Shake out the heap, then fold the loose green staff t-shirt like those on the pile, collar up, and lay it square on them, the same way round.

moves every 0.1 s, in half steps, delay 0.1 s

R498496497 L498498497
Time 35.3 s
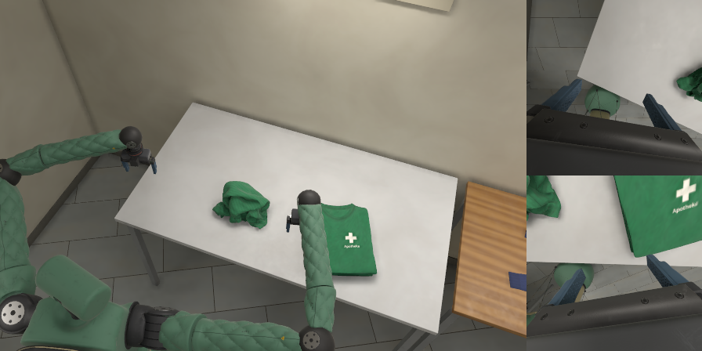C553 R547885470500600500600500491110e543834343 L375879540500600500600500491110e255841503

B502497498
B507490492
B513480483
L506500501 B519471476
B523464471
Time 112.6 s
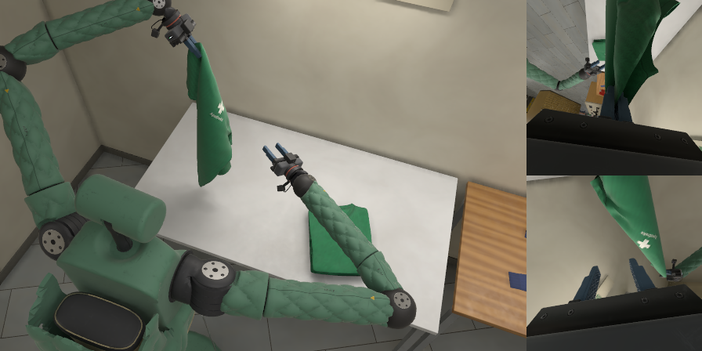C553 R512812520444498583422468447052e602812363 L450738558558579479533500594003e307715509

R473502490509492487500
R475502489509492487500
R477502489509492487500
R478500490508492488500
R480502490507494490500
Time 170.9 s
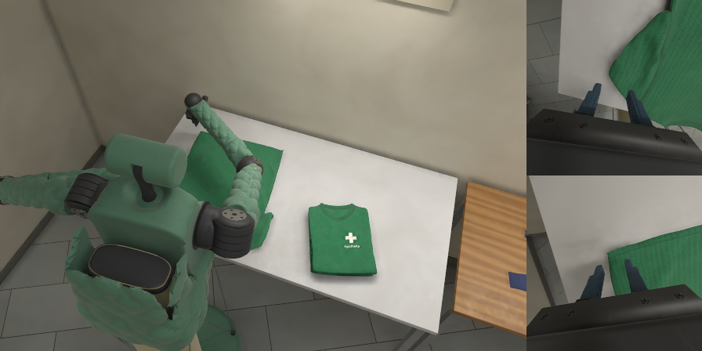C553 R426923650506598520596500473037e493867532 L373925529500600500596500473046e253858496

hold
hold
R501508498 L503508503
R499522498 L504520507500502500500
R499534498 L508532512
R499540498 L509540516502502499500
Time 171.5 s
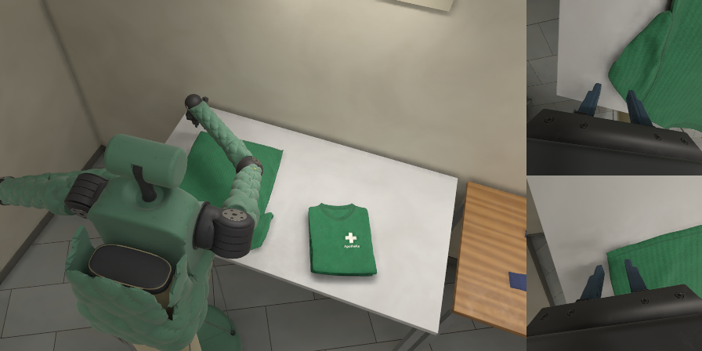C553 R426927650506598520596500473037e492868532 L373928530500600500596500473046e254861496

R499546498501500502500 L511544518502504499500
R499544498e471488508 L509542516
R499534498e474484510 L508532512500502500500
R502520499 L506520507
R501508496 L504508501
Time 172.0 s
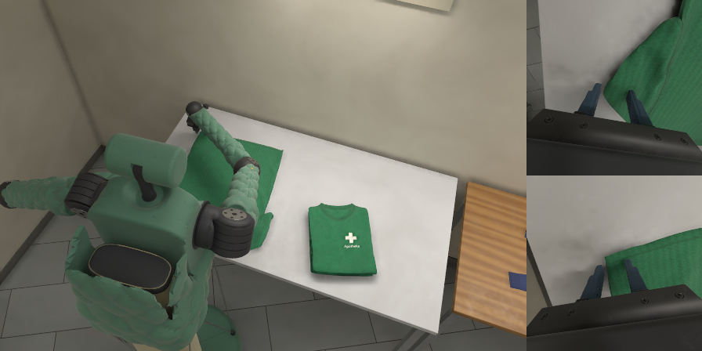C553 R426939650505598520596500473037e490868532 L376939535500600500595500470046e257866496

hold
L501498498
R501496498
hold
R502498499 L501500498
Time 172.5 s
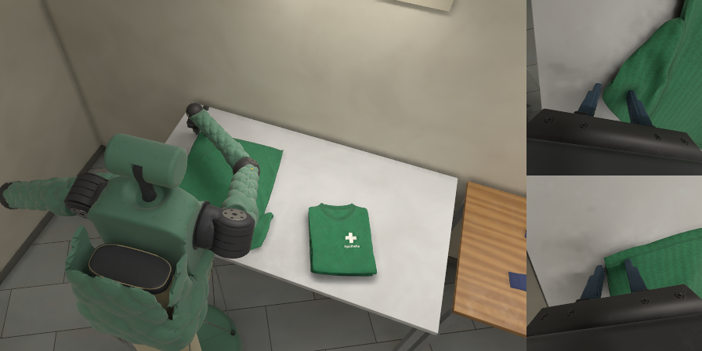C553 R426940650505598520596500473037e490868532 L376940535500600500595500470046e258867496

R502500499 L501502498
R501502498 L501502498
R501502498 L501502498
R501500498 L501502498
R501500498 L501502498
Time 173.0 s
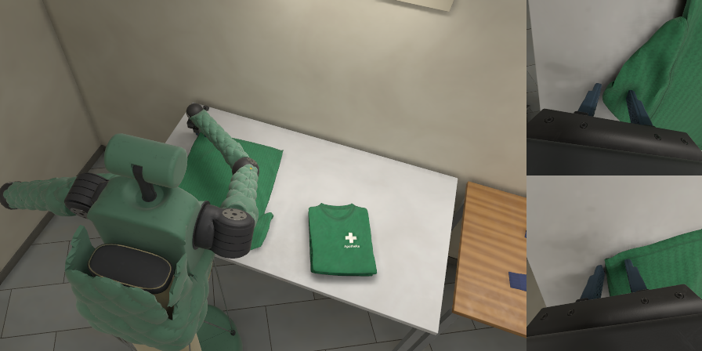C553 R426941650505598520596500473037e489868532 L376941535500600500595500470046e258867496

R501502498 L501502498
R501502498 L501502498
R502502499 L499502498
L499502498
hold
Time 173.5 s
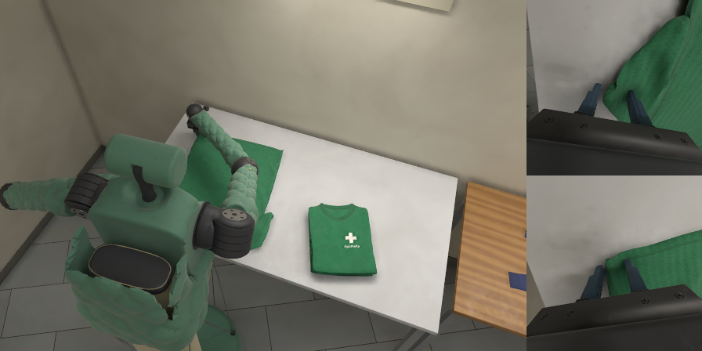C553 R426942651505598520596500473037e488868532 L376942535501600500596499470046e258867496

R501502498 L501502498501502502500
hold
hold
R501502498501500502497 L501502498500500500497
R503502497 L503502497
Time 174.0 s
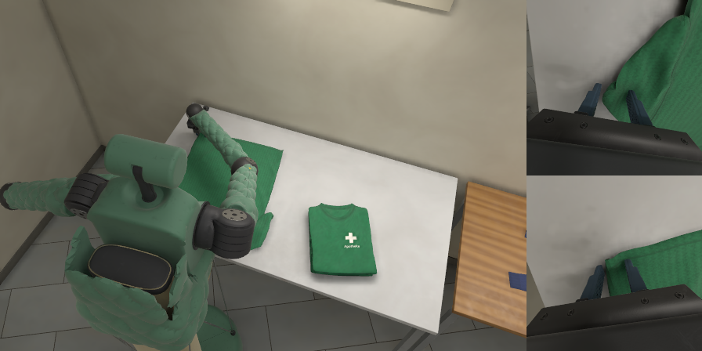C553 R426942651506598520596500473037e488868532 L376942535501600500595500470045e258867496

R505502496 L505500496501500502497
R507502496 L505500496
R507502496502500499497 L507502496501500502497
R509502495 L507502494
R509502495500500500497 L507502494500500500497
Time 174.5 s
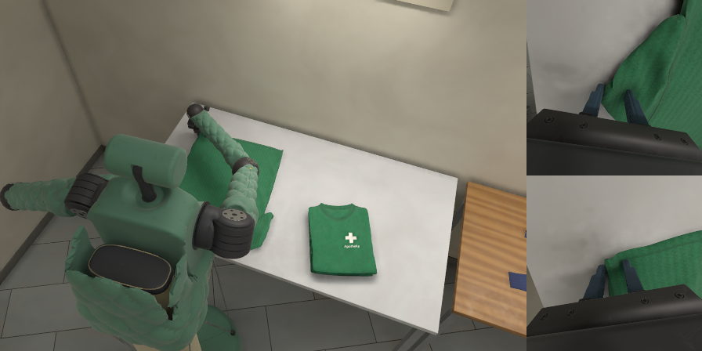C553 R427942650506598520596500473031e489868532 L377942535500600500595500470037e259868496

R509502495 L507502494
R507502496501500502497 L507502496501500502497
R507502496 L507502496
R507502496500500500497 L507502494500500500497
hold
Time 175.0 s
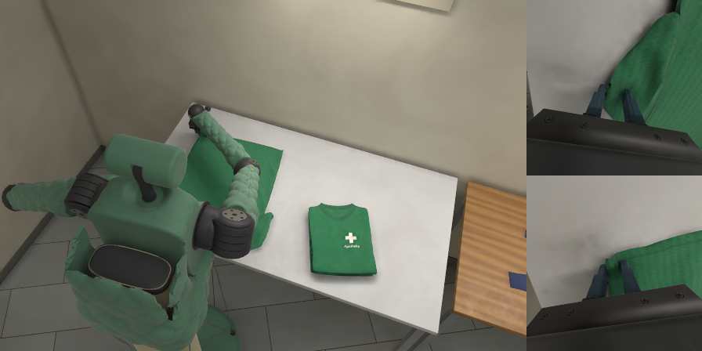C553 R428942650505598520596500474022e490868531 L379942534500600501595500470028e260870497

R503502497501500502497 L501502496499500502497
hold
R501502496500500500497 L501502498500500500497
hold
R499502498500500500497 L499502498501500502497
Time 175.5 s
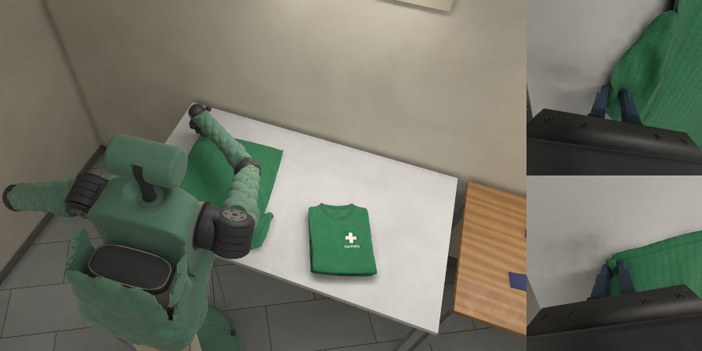C553 R429942650506598520596500474015e491868531 L379942534501600500595499470022e260870497

hold
R501502496501500502497 L501502496500500500497
R501502496
R501502496501500502497 L499502498501500502497
hold
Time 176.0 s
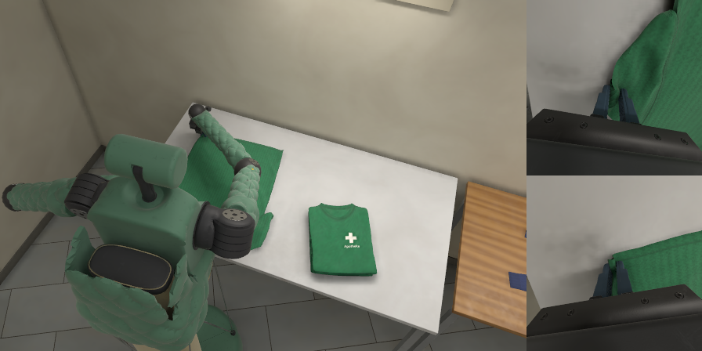C553 R429942650505598520596500474006e491868531 L379942534501600501595500470015e260870497

R501502498500500500497 L501502496498500501497
hold
L499502498500500500497
hold
L501502498501500502497
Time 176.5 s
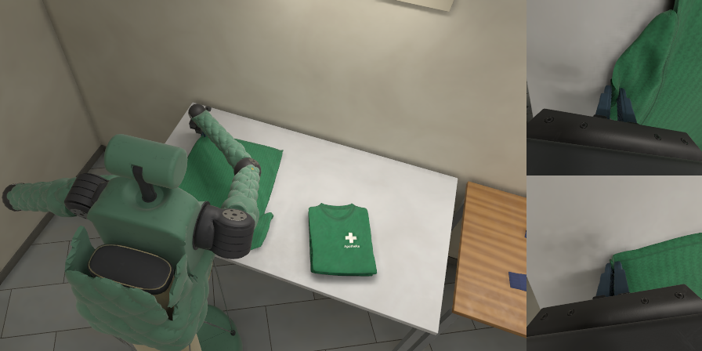C553 R429942650506598520596500474003e491868531 L379942534501600500595499469012e260870497

R499502496501500502507
L501502498500500500497
R499502498500500500490
hold
hold
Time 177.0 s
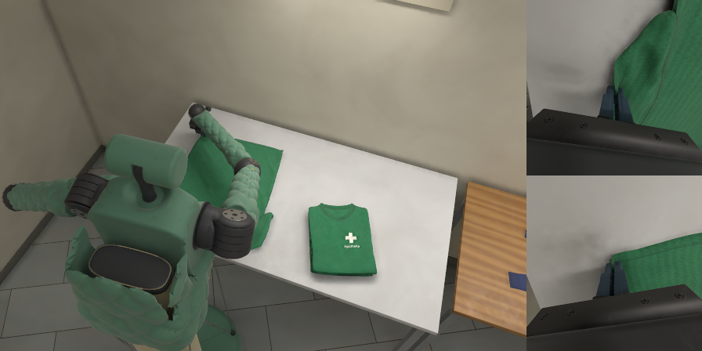C553 R429942650506598519597500474003e491868531 L379942534501600500595500469005e260870497

R501502496
L501500496
R503496495 L505490495
R505488495501500502500 L509476495501500502500
R507482496501500504500 L515464494
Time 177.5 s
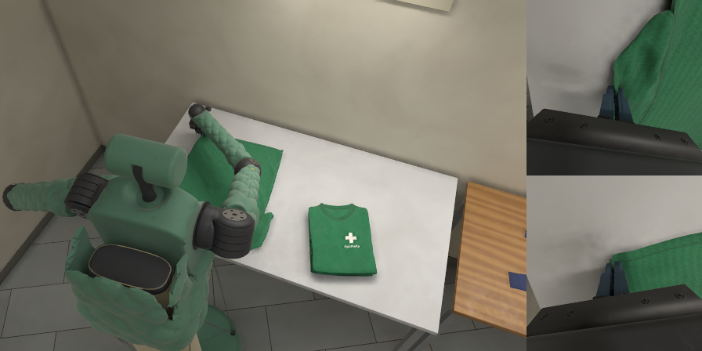C553 R429942650506598520597500474003e491868531 L380941534500600500595500469004e260870497

R509476495 L518458491501500504500
R512474492503500503500 L522456490
R514474492503500503500 L526454490501500504500
R515474494501500504500 L531454491501500504500
R517472493500500506500 L536454488502500506500
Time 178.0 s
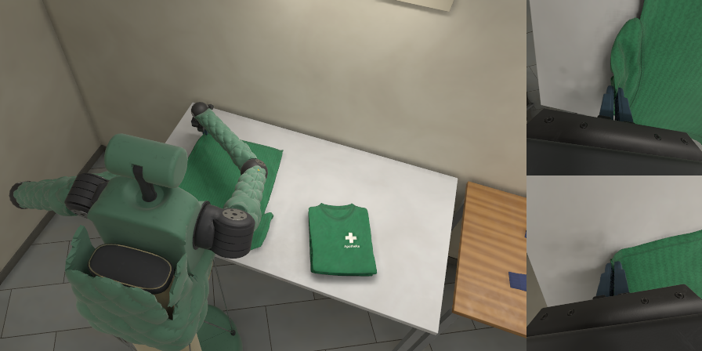C553 R432935649502598521596503474003e499868530 L386928532497600501595503470004e266874502

R521474492502500506500 L540452487502500506500
R523476492502500508500 L546454485502500506500e554530543
R524478491502500508500 L551460483502500508500e558514567
R526478490502500508500 L557464482502500508500e567500585
R528482490502500508500 L560470483502500508500e572496586
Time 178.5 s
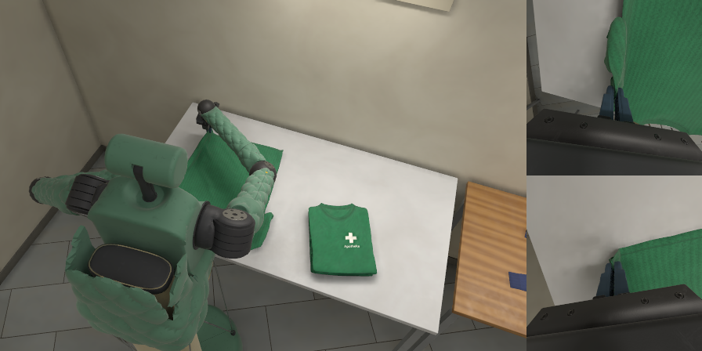C553 R438930647497597523596509474003e507869528 L398918529492600503595509470004e277880512

R530486489503500510500e517512487 L564476482503500510500e579496588
R532490489503500510500 L565484480501500510500e585492588
R530494487503500510500 L567494479500500508500e586488584
R532498489503500510500 L567502479502500508500e589484579
R530502489503500510500 L563508480503500510500e587480573
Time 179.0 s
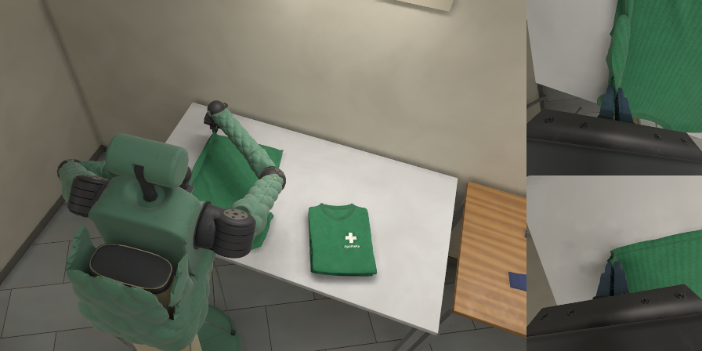C553 R447928645488596525595519474003e518874522 L417914524482598505594518470004e305879540

R530506487503500510500 L559518479502500508500e583476566
R526508489502500508500 L557524482502500508500e580472563
R524510491502500508500 L553530483502498506500e579466559
R523512492502500508500 L548534485500500506500e573464554
R521516492502500506500 L542538486500500506500e566470544
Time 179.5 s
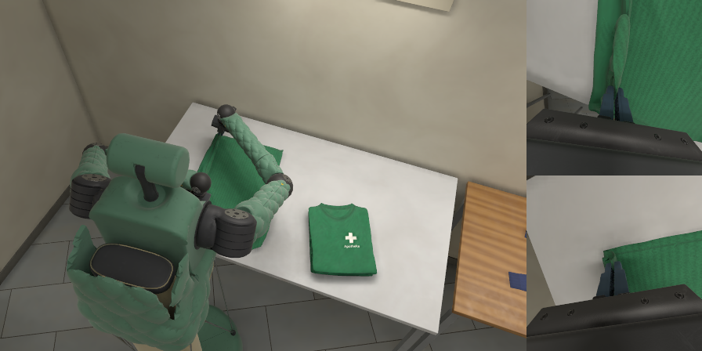C553 R454932643481594527593526475003e525878516 L432922520475597507592526471004e328872557

R519516493502500506500 L538538487501500504500e559476533
R515516494 L532538489501500504500e554476529
R513516494503500503500 L526536490e549476526
R509514495 L523534492501500502500e542476524
R509514493501500504500 L519534493501500502500e532490512
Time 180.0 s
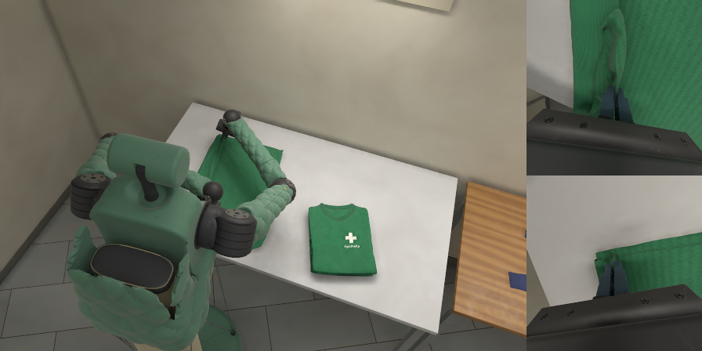C553 R457937642477593528592530475003e527880514 L439932518471596508591530471004e340867563

R507510496 L515530494
R507510496 L511526495
L505512496
L501502496
hold
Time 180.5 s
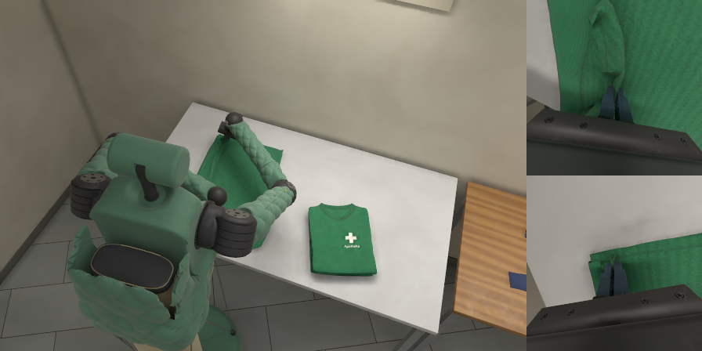C553 R459939642476593528592531475003e528881512 L442939517471595508591530471004e346867564

hold
hold
hold
R499496498 L501498498501500502500
hold
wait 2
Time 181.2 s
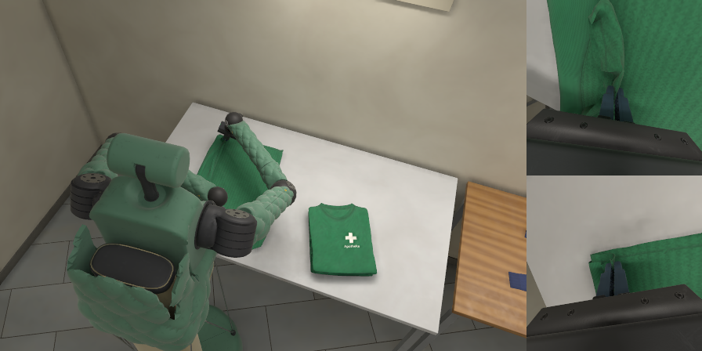C553 R459939642476593528592531475003e527881512 L442939517470595508591531471004e347867564

R499496498500500500536 L499498498500500500533
hold
hold
hold
hold
hold
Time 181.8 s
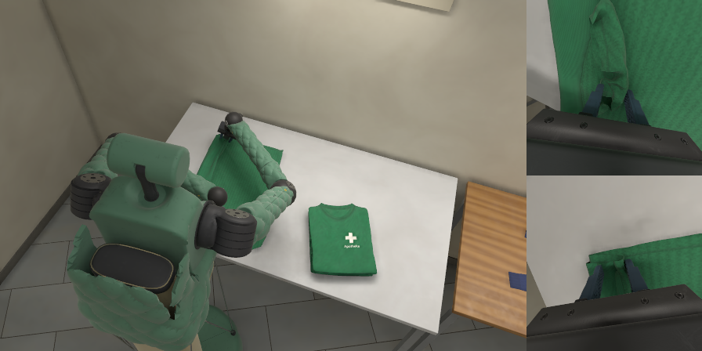C553 R458939642476593528592531475039e527881512 L442939517470595508591531471037e346867564

hold
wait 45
R503486495 L505486496e508484512
R506464490 L513464494e527460528
R512444484 L519444493e541434541
R520436476 L521434492e544420544
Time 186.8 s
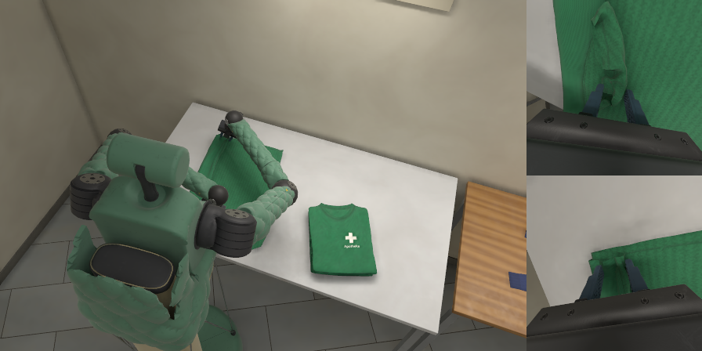C553 R460933640476593528592531475039e531880512 L444932516470595508591531471037e352859569

R527442470498500499500 L515442496499500498500e523440531
R536456465496500495500 L505460503498500494500
R542468459493500491500 L493472512497498490500
R554474454493500490500 L485476519497498488500
R561476452493500490500e542490480 L480480524497498488500
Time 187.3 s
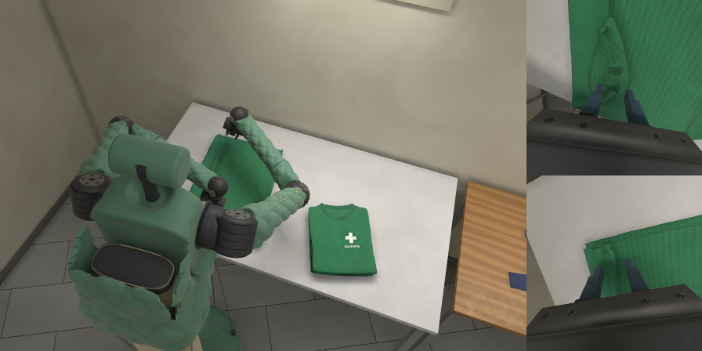C553 R471922630482595525593525474039e544877507 L445922518476597506593524471037e349849573

R570478447493500490500e545492475 L479482529499498490500
R574480444493498491500e550488469 L476484534499500490500
R579482440493498491500e553486466 L475484538497500488500
R580482438493500490500e552486464 L475486542497498488500
R580486436493500490500e552486463 L477488544497498490500
